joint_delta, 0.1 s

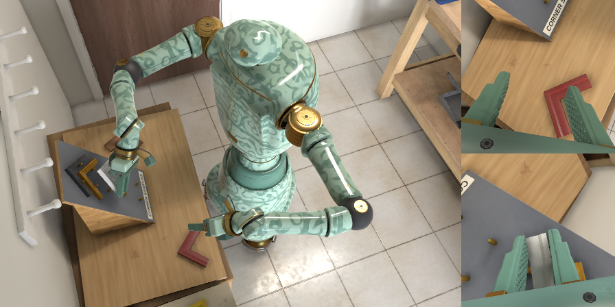R joints 94 12 -71 82 -144 91 -88, 616 32 220, 49 33 -81, 63 51 58, 23. L joints 99 80 -86 116 -83 58 -92, 490 268 211, 41 -62 -67, -82 6 -56, 60. Torso joints 305. Base. Camera 753 706 1502, -32 -39 -86, -79 62 2

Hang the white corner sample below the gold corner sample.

R492498497476501485491477 B500500500
